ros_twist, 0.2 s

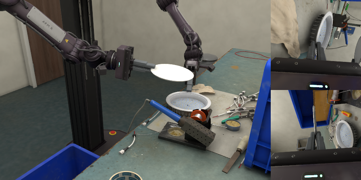R 446 -211 186, 94 33 -12, -12 -3 -99, 5. L 504 4 37, 30 -84 -46, 16 -43 89, 4. Camera 853 -907 471, -51 75 -41, 83 56 -1

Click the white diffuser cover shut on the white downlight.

right_twist: {linear: {x: -0.022, y: 0.147, z: -0.116}, angular: {x: 0.01, y: -0.05, z: 0.26}}
right_gripper: {position: 0.001}
left_twist: {linear: {x: 0.000, y: 0.000, z: 0.000}, angular: {x: 0.00, y: 0.00, z: 0.00}}
left_gripper: {position: 0.000}
